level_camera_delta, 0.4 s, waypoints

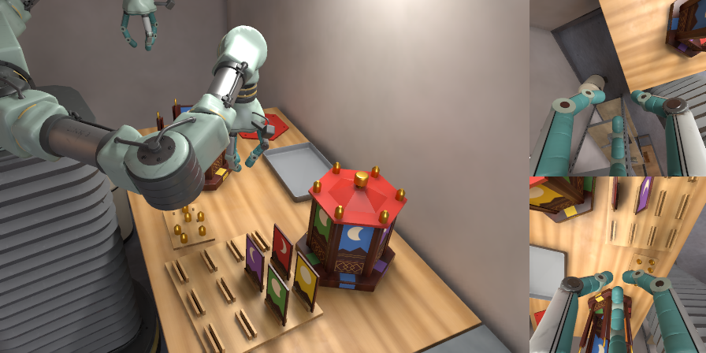R -31 497 720, 0 100 -1, -99 0 -11, 17, tips 0 -16 146, 14 8 147, -15 8 147. L -350 430 1240, 0 100 0, 55 0 -83, 43, tips 0 30 147, 25 -15 147, -25 -15 147. Base. Camera 713, 2 60 80, 100 -4 0

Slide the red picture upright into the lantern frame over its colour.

R531503460500566500500i501501500m500500500 L500500500500500500501i500500500m500500500 B500500500
